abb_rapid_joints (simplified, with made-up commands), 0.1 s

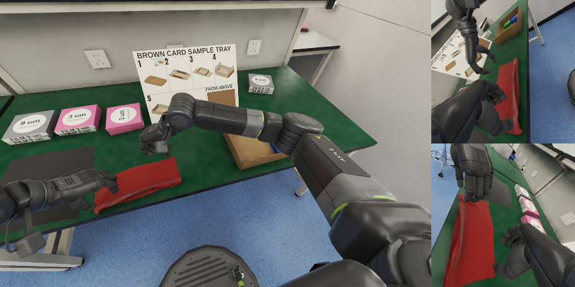R joints 79 21 -75 96 67 -62 9, 503 52 72, 0 0 -100, 47 88 0, 42, tips 15 18 124, 21 75 125, 4 75 125, -12 76 122, -27 77 110. L joints 32 65 -27 133 69 -66 -6, 390 214 73, 8 5 -100, -56 83 0, 41, tips 15 -19 124, 21 -75 125, 4 -75 125, -13 -76 122, -27 -78 110. Torso joints 189. Base. Head -17 43. Camera 147 -23 536, 59 -22 -78, -29 -95 5
T_ROB_R: MoveAbsJ [78.9,21.4,-75.4,95.6,66.6,-61.9,9.4], v10, fine, tool0;
T_ROB_R: g_MoveTo 42.0;
T_ROB_R: Set_thumb [15.0,18.4,124.0];
T_ROB_R: Set_index [21.2,75.4,125.1];
T_ROB_R: Set_middle [4.3,75.3,125.2];
T_ROB_R: Set_ring [-12.5,75.9,121.7];
T_ROB_R: Set_little [-27.5,77.4,109.6];
T_ROB_L: MoveAbsJ [31.6,65.1,-27.3,133.1,69.0,-66.2,-5.9], v10, fine, tool0;
T_ROB_L: g_MoveTo 41.4;
T_ROB_L: Set_thumb [14.6,-18.8,123.9];
T_ROB_L: Set_index [21.3,-75.3,125.1];
T_ROB_L: Set_middle [3.9,-75.0,125.0];
T_ROB_L: Set_ring [-12.6,-75.7,121.6];
T_ROB_L: Set_little [-27.2,-77.8,109.6];
Set_torso [189.4];
Set_base [0.0,0.0,0.0];
Set_head [-17.2,43.0];

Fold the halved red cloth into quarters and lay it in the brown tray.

T_ROB_R: MoveAbsJ [79.2,19.8,-74.7,90.8,73.4,-60.9,-2.7], v200, fine, tool0;
T_ROB_R: g_MoveTo 42.7;
T_ROB_R: Set_thumb [15.1,18.0,124.0];
T_ROB_R: Set_index [21.2,75.6,125.1];
T_ROB_R: Set_middle [4.3,76.3,125.2];
T_ROB_R: Set_ring [-12.4,75.2,121.7];
T_ROB_R: Set_little [-27.5,78.4,109.5];
T_ROB_L: MoveAbsJ [33.9,63.4,-28.7,131.1,72.8,-67.0,-13.7], v100, fine, tool0;
T_ROB_L: g_MoveTo 42.6;
T_ROB_L: Set_thumb [14.6,-18.5,123.9];
T_ROB_L: Set_index [21.3,-75.5,125.1];
T_ROB_L: Set_middle [3.9,-76.0,125.0];
T_ROB_L: Set_ring [-12.6,-76.7,121.6];
T_ROB_L: Set_little [-27.2,-77.2,109.6];
Set_head [-17.3,43.0];
